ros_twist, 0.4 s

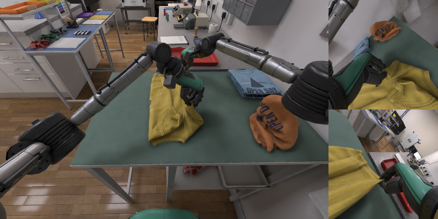R 745 -112 964, 23 -3 -97, 82 54 18, 0, tips 17 46 121, 22 58 126, 4 54 124, -12 50 121, -28 52 110. L 471 -95 976, 1 -3 -100, -10 99 -3, 0, tips 16 -46 121, 23 -58 126, 4 -55 124, -12 -51 122, -28 -53 109. Base. Head 0 42. Camera 125 0 1324, 68 0 -74, 0 -100 0

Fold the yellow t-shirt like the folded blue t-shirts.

right_twist: {linear: {x: 0.006, y: 0.045, z: 0.016}, angular: {x: 0.14, y: -0.10, z: -0.16}}
right_gripper: {position: 0.000}
right_thumb: {thumb_x: 0.000, thumb_y: 0.000, thumb_z: 0.000}
right_index: {index_x: 0.000, index_y: 0.000, index_z: 0.000}
right_middle: {middle_x: 0.000, middle_y: 0.000, middle_z: 0.000}
right_ring: {ring_x: 0.000, ring_y: 0.000, ring_z: 0.000}
right_little: {little_x: 0.000, little_y: 0.000, little_z: 0.000}
left_twist: {linear: {x: -0.017, y: 0.065, z: 0.035}, angular: {x: 0.09, y: 0.02, z: 0.22}}
left_gripper: {position: 0.000}
left_thumb: {thumb_x: 0.000, thumb_y: 0.000, thumb_z: 0.000}
left_index: {index_x: 0.000, index_y: 0.000, index_z: 0.000}
left_middle: {middle_x: 0.000, middle_y: 0.000, middle_z: 0.000}
left_ring: {ring_x: 0.000, ring_y: 0.000, ring_z: 0.000}
left_little: {little_x: 0.000, little_y: 0.000, little_z: 0.000}
cmd_vel: {linear: {x: 0.000, y: 0.000}, angular: {z: 0.000}}
head: {pan: 0.00, tilt: 0.00}
